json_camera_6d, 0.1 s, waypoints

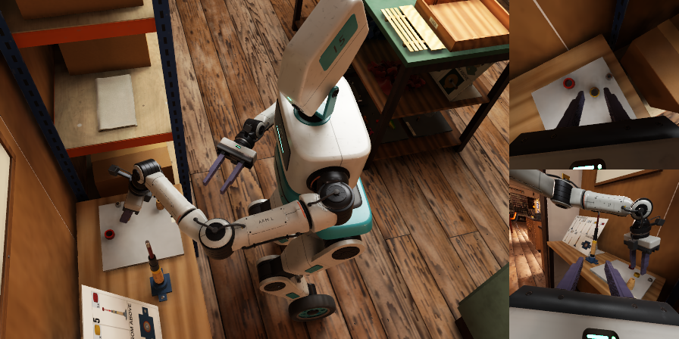R -127 51 1406, -48 75 -46, -88 -41 24, 52. L -414 137 1429, -44 51 74, 8 -80 59, 48. Base. Camera 1311, 5 -59 -81
{"right": {"position": [-0.127, 0.051, 1.406], "rotation": [0.007, -0.519, -0.855, -0.877, -0.414, 0.244], "gripper": 0.052}, "left": {"position": [-0.414, 0.137, 1.429], "rotation": [-0.897, -0.316, -0.309, 0.078, -0.801, 0.594], "gripper": 0.048}, "base": [0.000, 0.000, 0.000]}

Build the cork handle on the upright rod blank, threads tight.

{"right": {"position": [-0.127, 0.051, 1.406], "rotation": [0.003, -0.518, -0.856, -0.877, -0.412, 0.247], "gripper": 0.052}, "left": {"position": [-0.422, 0.147, 1.443], "rotation": [-0.898, -0.309, -0.314, 0.070, -0.804, 0.590], "gripper": 0.048}, "base": [0.000, 0.000, 0.000]}
